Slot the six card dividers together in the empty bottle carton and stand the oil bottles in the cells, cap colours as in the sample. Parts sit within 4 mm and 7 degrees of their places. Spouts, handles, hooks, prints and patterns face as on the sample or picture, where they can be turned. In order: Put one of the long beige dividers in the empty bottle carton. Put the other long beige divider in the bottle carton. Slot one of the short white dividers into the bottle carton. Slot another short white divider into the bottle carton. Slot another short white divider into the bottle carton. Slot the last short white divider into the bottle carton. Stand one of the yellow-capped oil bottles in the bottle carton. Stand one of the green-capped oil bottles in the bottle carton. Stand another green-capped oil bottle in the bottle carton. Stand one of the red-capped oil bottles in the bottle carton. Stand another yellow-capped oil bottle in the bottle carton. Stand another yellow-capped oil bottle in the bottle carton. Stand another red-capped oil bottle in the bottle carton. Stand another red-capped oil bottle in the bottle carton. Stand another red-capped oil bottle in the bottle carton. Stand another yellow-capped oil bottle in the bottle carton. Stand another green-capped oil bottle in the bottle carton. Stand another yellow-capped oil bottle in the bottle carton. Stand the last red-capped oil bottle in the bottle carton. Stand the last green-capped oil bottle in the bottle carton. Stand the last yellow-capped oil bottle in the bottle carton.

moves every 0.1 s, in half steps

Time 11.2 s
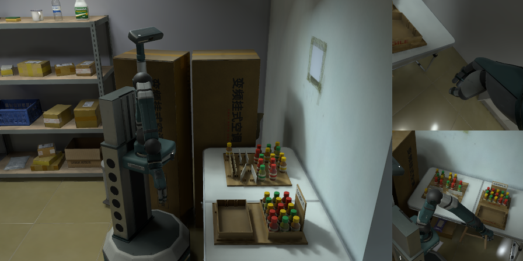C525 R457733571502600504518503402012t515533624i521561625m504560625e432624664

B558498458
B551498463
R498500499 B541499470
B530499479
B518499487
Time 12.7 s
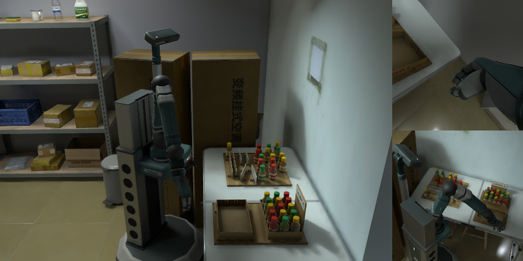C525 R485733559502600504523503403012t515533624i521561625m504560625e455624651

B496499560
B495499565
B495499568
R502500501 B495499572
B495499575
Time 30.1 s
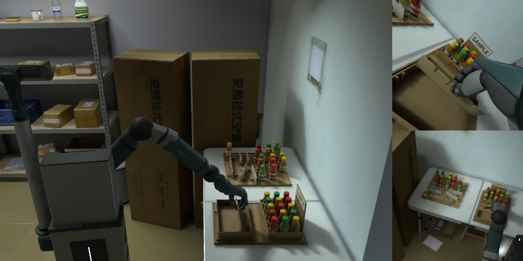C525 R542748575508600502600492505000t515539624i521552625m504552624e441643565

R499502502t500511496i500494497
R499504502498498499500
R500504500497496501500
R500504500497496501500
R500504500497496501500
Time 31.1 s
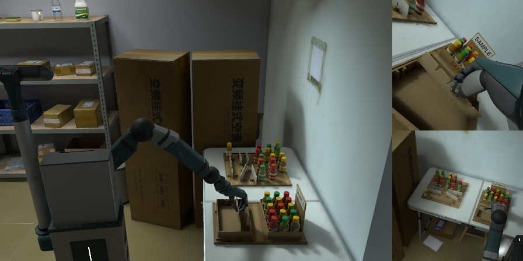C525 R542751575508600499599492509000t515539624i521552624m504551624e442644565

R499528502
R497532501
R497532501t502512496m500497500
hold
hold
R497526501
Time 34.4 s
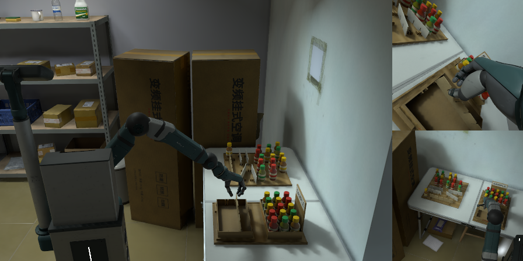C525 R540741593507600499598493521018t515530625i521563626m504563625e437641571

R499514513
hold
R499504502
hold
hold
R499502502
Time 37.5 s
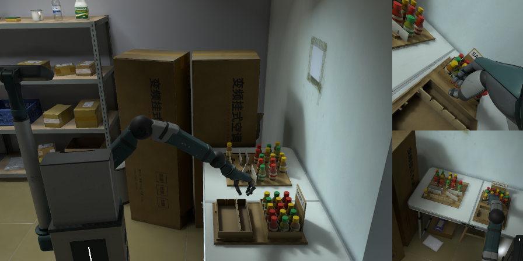C525 R550737588507600506599492507018t515530625i521563626m504563625e441644569

R508500493501502498500
R502500496
hold
hold
hold
B506500504
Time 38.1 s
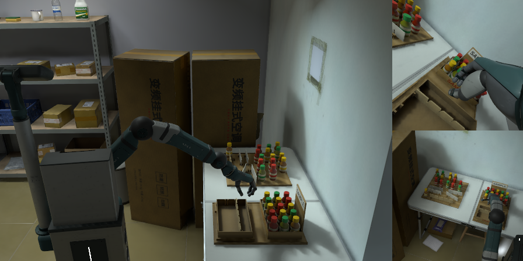C525 R551737586508599506599491506018t515530625i521563626m504563625e441644568

B517500512
B529501521
R500500504 B539501528
B548501533
B555502538
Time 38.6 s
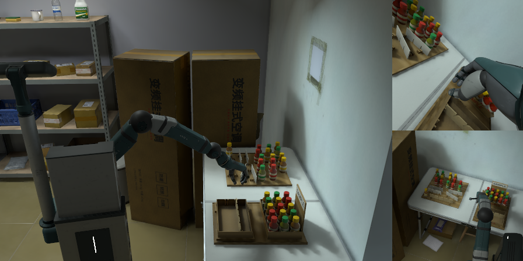C525 R545736616508599507599491514018t515530625i521563626m504563625e437644590

B561503543
R497500501 B563503544
B564503543
B563502542
B559502539
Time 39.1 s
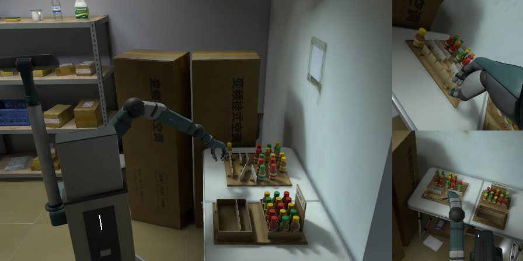C525 R524737676507599508595491531018t515530625i521563626m504563625e422644631

B553502537
B545502532
B535501524
R501500498 B524501515
R502498495 B513501508
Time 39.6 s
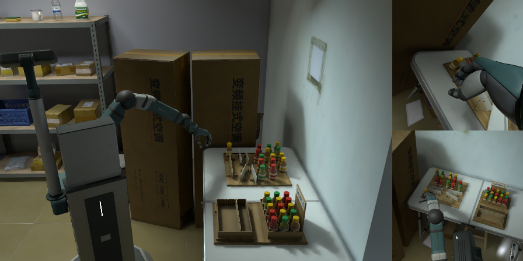C525 R505737713506599508591491541018t515530625i521563626m504563625e409644657

hold
R500500500
hold
hold
hold
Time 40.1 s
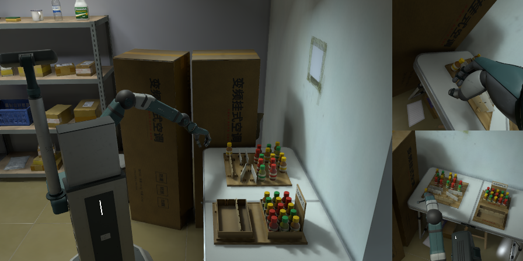C525 R504737714506599508591491541018t515530625i521563626m504563625e408644658

hold
R503490497500502500500 B500500500
R511480494502504501500
R531474485504510500500
R553476476506516501500
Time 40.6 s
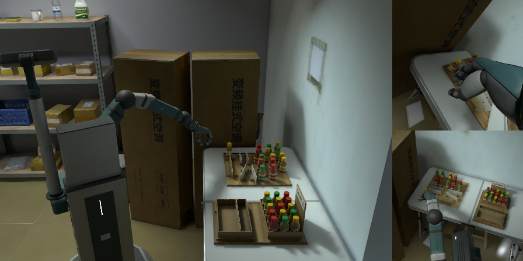C525 R507733712506599510592491537018t515530625i521563626m504563625e409644657

R573484465510522502500
R585492458512526503500
R591498456514528502500
R591504456515528500500
R586512456513526500500
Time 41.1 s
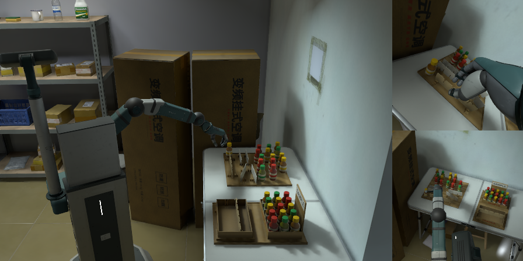C525 R530731703506598520599491514018t515530625i521563626m504563625e420655655

R578522459512522499500
R560534470509516500500
R540544479507512499500
R521544488
R508538493
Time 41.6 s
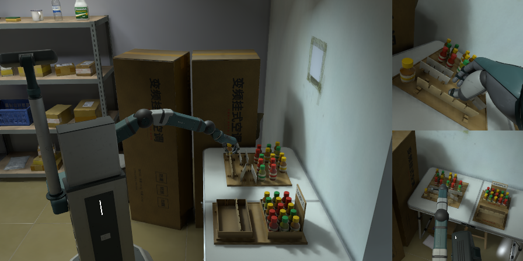C525 R545740696509596527600491499018t515530625i521563626m504563625e430669653

R502528496
R501520498
hold
hold
hold
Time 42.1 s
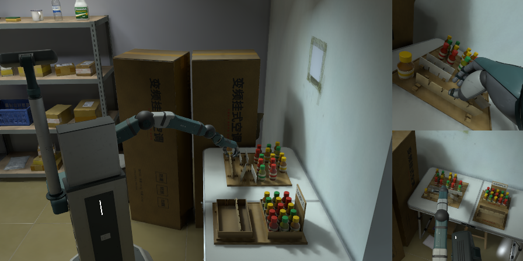C525 R545745695510596527600490499018t515530625i521563626m504563625e431671654

R500512500
R503524499
R503532499
R501532498
R501530498499500502500
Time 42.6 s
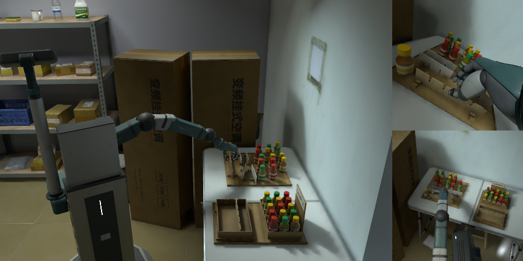C525 R545751695510596526600490499018t515530625i521563626m504563625e432674654

R501524498
R500520500
R500516500
R500510500
R500502500
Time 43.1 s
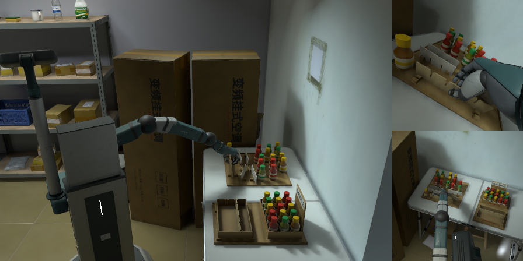C525 R545756695509596526600491499018t515530625i521563626m504563625e434677654

hold
hold
Rt500506500i500494500m501495500
hold
Rt500506500i500494500m500495500
Rt500506500i500494500m500495500
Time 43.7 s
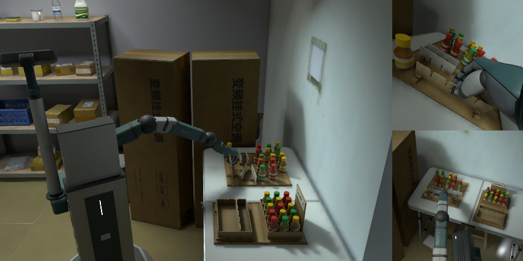C525 R545756695509596526600491499007t515536625i521557626m504558625e434677654

Rt500505500i500494500m500495500
Rt500505500i500494500m500495500
Rm500495500
Rt501505498i499496498m500500499
Rt501511496i499493497m500499499
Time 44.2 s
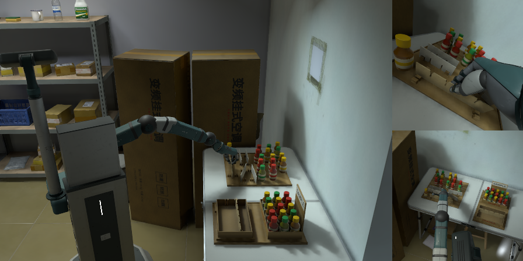C525 R545756695509596526600491499000t515539625i521553626m504554625e434677654

Rt502517494i499490496m500498498
Rt502516494i499490496m500496498
R500498500i499489496m500495498
R500488500
R500472500
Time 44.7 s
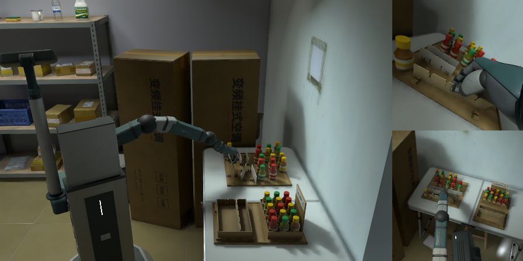C525 R545754695509596526600491499000t515540624i521553626m504554625e433676654

R498448499
R495428498
R482412496
R466408493
R448418489
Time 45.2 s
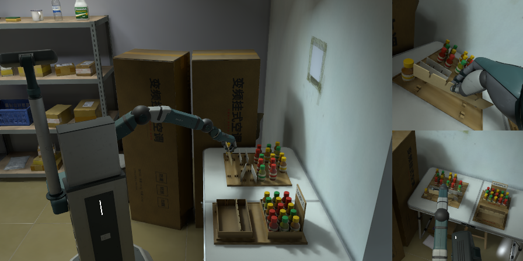C525 R541736694509596526600491499000t515540624i521552626m504554625e427663652

R434436485502500501500
R418456482
R406472479
R398488478
R398498478
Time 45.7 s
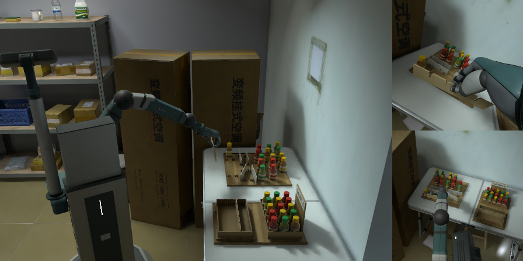C525 R516725688510596527600490499000t515540624i521552626m504554625e409641647

R402504479501500503500
R409508483
R425510486
R441514489
R463516494
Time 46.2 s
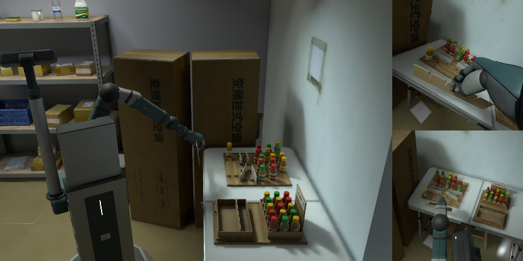C525 R495727683509596528600491499000t515540624i521552626m504554625e393631643

R481514498
hold
hold
R500500500500500500500
hold
hold
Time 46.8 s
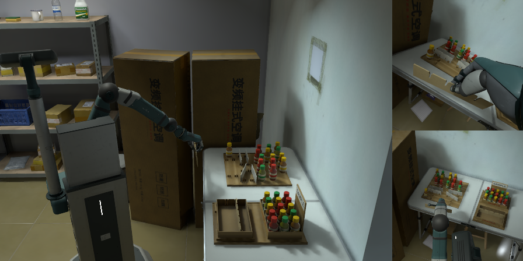C525 R494728683509596528600491499000t515540624i521552626m504554625e393630643

B495500500
B487500500
B477500500
B469500500
B460500501
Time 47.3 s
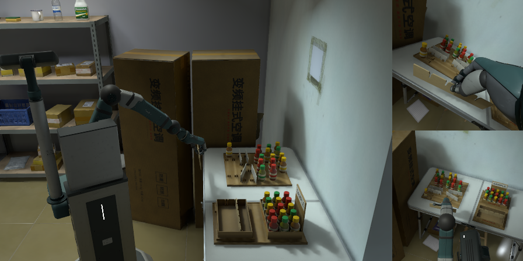C525 R499728673509596528600491499000t515540624i521552626m504554625e397630634

B453500501
B447500501
B442500500
B437500500
B434500500
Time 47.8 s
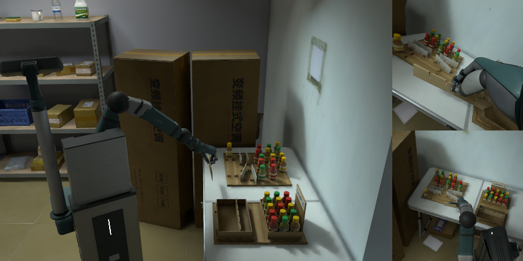C525 R514728645509596528600491499000t515540624i521552626m504554625e411630608

B432500500
B432500500
B432500499
B434500499
B438500500
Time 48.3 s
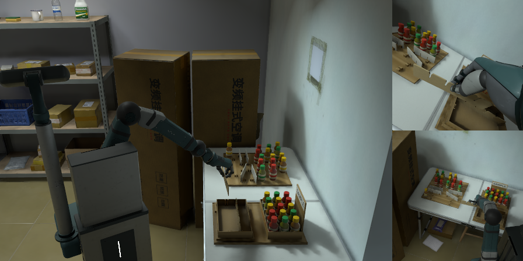C525 R531728612509596528600491499000t515540624i521552626m504554625e428630575

B444500500
B450500500
B456500500
B463500500
B471500500
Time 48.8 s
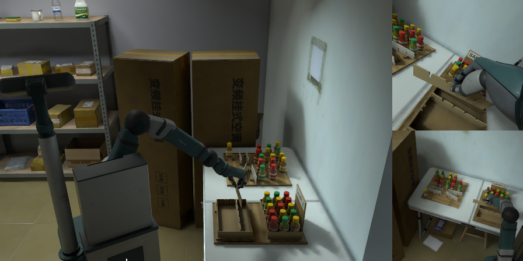C525 R542728590509596528600491499000t515540624i521552626m504554625e440630551

B480500500
B490500500
hold
hold
hold
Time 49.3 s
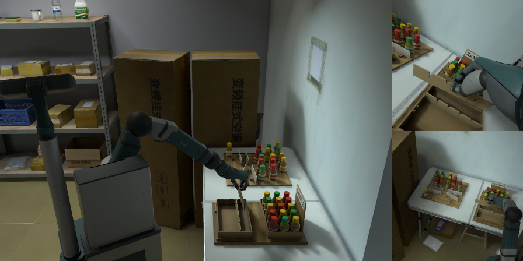C525 R544728587509596528600491499000t515540624i521552626m504554625e442630546

hold
hold
hold
R493492492
R483486484500504500500
R466488469502506501500
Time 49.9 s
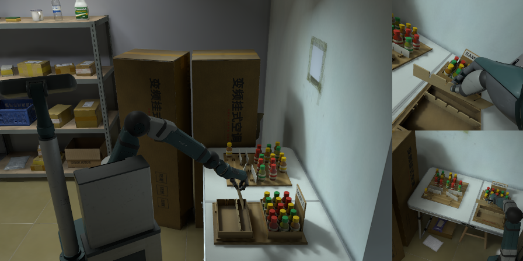C525 R542727585509595528600491498000t515540624i521552626m504554625e440629545

R451496458504510502500t501514495i499489495m501495497
R454512457504510502500
R463530466502508501500
R477550478502506501500
R488558488
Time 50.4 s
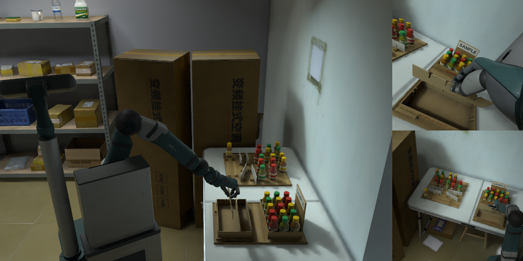C525 R531732575511595530599492490000t515540624i522552625m505554625e434626542

R496552494
R499538497
R499526497
R500518500
R500510500
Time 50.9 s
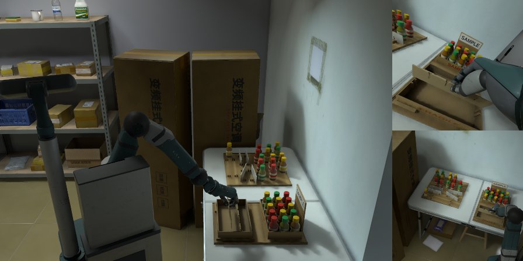C525 R531742574511595530599492490000t515540624i522552625m505554625e441629543

hold
R500500500
hold
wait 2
R500502500501500503500
R499502502500502504500
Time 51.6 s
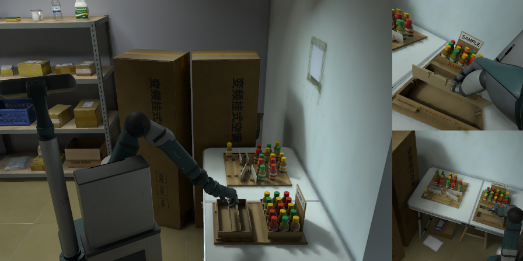C525 R531743575510595530599493489000t515540624i522552625m505554625e441629544

R499502502500502504500
R499504502500502504500
R499506502499502506500t502515495
hold
R500506500499500502500
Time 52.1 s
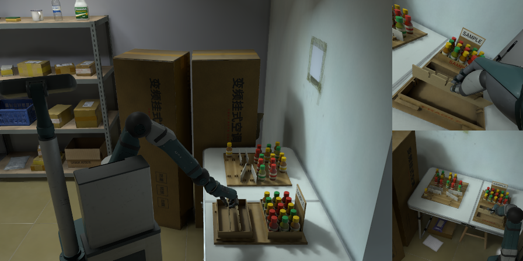C525 R531744575506595530599498488000t515540625i522552625m505554625e442630544

R500508500
R500510500
R500508500
R499504497
R500502496
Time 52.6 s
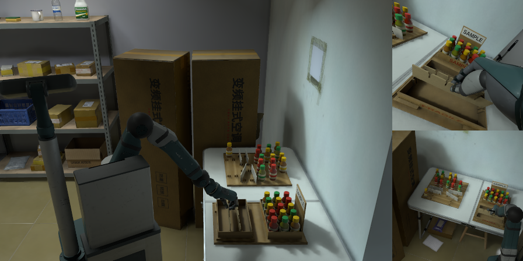C525 R530746575506595530599498488000t515540625i522552625m505554625e444630544

R499502493
hold
R500502496
R501506498
R501508498
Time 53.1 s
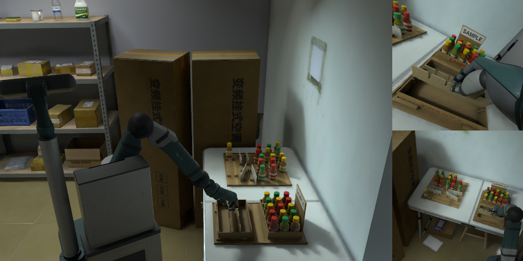C525 R531747574506595530599498488000t515540625i522552625m505554625e444631544

R501508498
R500508500
R500512500
R500512500
R499506502
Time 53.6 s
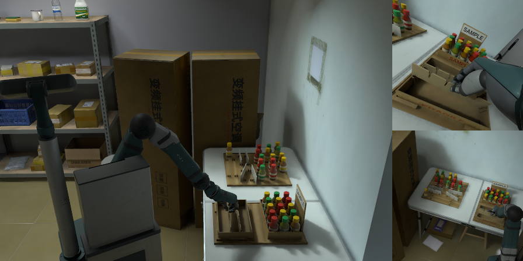C525 R531749574506595530599498488000t515540625i522552625m505554625e446632545

R500504500
hold
R500500500
hold
Rt503516494i498490496
hold
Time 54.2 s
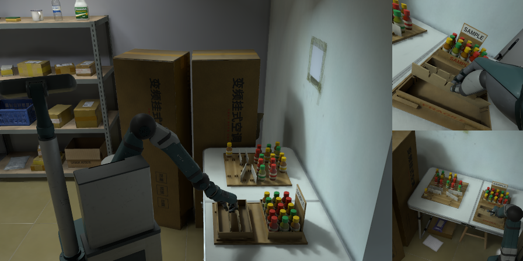C525 R531749574506595530599498488000t515540625i521552626m505554625e446632545

R501494498
R501484498
R501464498
R500442500497498501500
R501430498494494499500
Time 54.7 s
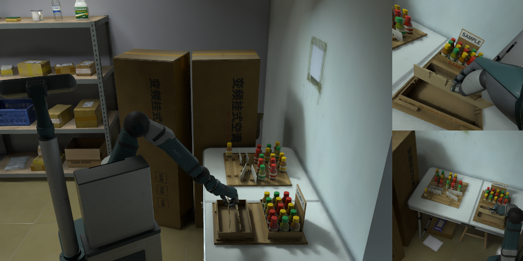C525 R531740574505596529599498489000t515541625i520553626m505554625e441629543

R503428497490490498500
R508440493489490499500
R511460485491494500500
R513478482494498499500
R512490483
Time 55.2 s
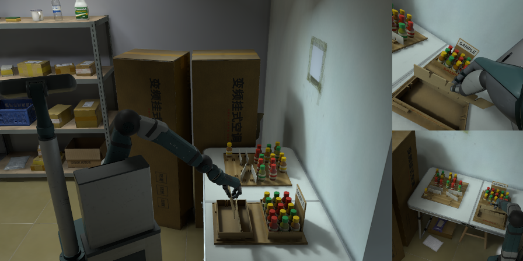C525 R533728571505597522600496496000t515541625i520553626m505554625e433626541

R509498489
hold
R501500498500500500500
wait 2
R496496505501500498500
R491492511503502497500
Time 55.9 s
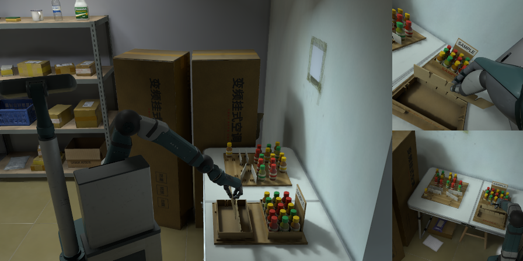C525 R534728570505597522600495495000t515541625i520553626m505554625e433626540

R486496516506502496500
R484510517509504495500
R487528514511506494500
R491542509511508494500
R495548506509506495500
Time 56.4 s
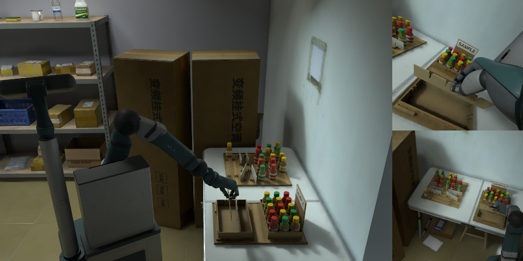C525 R531732574511595530599492490000t515541625i520553626m505554625e433626541

R497546503
R497538501
R500528500
R500520500
R500514500
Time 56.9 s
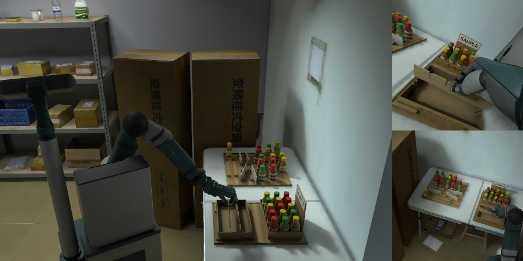C525 R530742574512594531599491489000t515541625i520553626m505554625e440629543

R500508500
hold
hold
R500506500
R500510500
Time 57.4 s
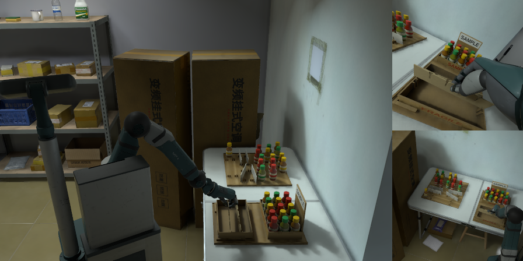C525 R530744574513594531599491489000t515541625i520553626m505554625e441629543

R501512498
R499510497
R500510500
R500508500
R501504498
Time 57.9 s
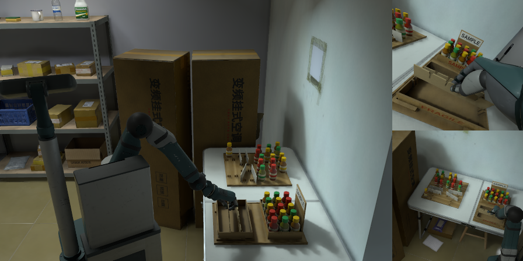C525 R530746574513594531599491489000t515541625i520553626m505554625e443630544

R500502496
R498502495498500499500
R498500495
R501500498499500502500
R502502501498498505500t502515494m500496498
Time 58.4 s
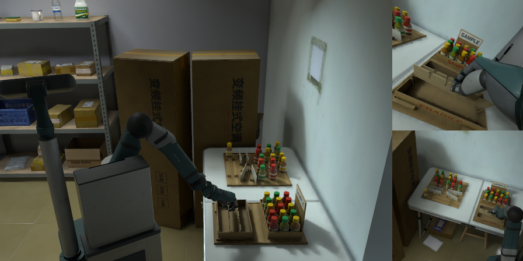C525 R530747573512595530599491489000t515541625i520553626m505554625e443630544

R502504501497498507500
R500504500498498505500
R500504500
R499504502
R499506502
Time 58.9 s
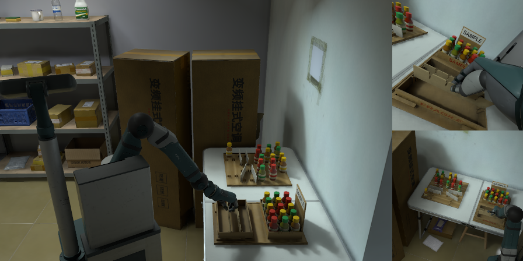C525 R530748573508595529599494490000t514541624i520553626m504555625e444631544

R500506500
hold
hold
hold
R501504503497498501500
R501508503
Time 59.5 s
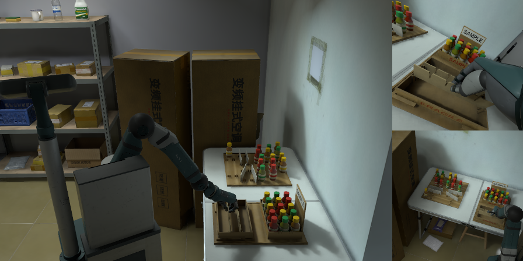C525 R530749573508596528599495491000t514541624i520553626m504554625e445631544

R501510503
R499512502500498500500
R499520502
R500524500
R500522500500500500500
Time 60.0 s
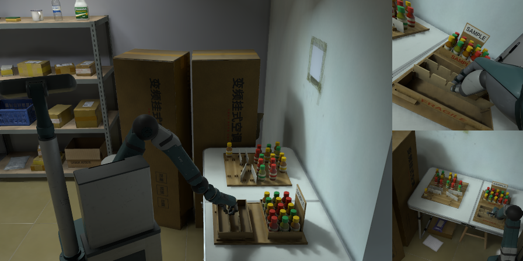C525 R530753574507596527600495492000t514541624i520553626m504554625e449633545

R500518500
R498512499
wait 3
R500502500t501507497i500495498m500498499
Rt500500501i500499500m500499500
Rt500498500i500502500m500502500
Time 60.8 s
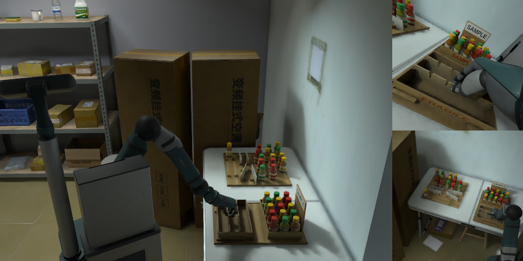C525 R530756574508596527600494492000t514540624i520553626m504554625e450634546

Rt500496500i500504500m500505500
Rt500491499i500509499m500509500
Rt500490499i500512499m500509500
Rt501494500i500508500m500504501
Ri501503500
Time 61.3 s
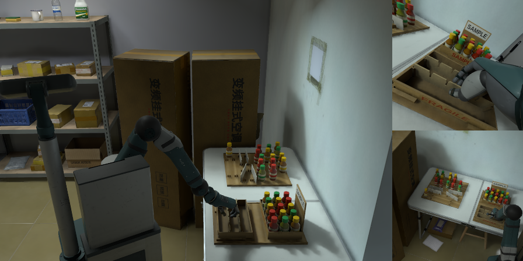C525 R530756574507596527600495492019t515530624i520564625m504564625e450634546

R500492500
R500480500
R501458503i500499500
R504432506501498498500
R510416516500496496500
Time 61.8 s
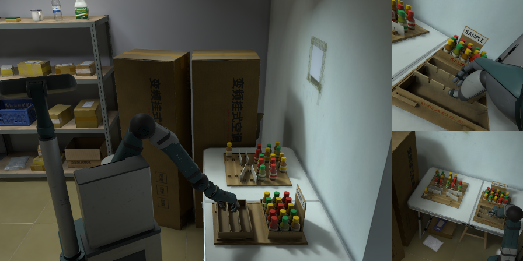C525 R531747574508596528600494492018t515530624i521563625m504563626e444631544

R519416531500494496500
R531426552501492494500
R543440570501488494500
R549456581501486492500
R554472588502486490500
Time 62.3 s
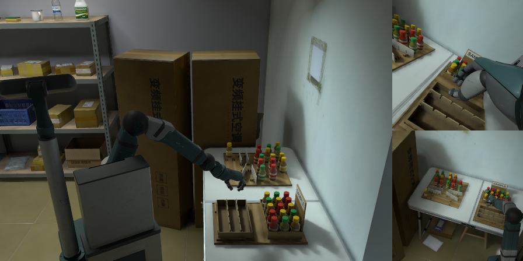C525 R540728589511595529599488502018t515530624i521563625m504563626e440629546

R557484592504488491500
R556494594504488491500
R555500596505488489500
R557502596505488489500
R558502595505490489500
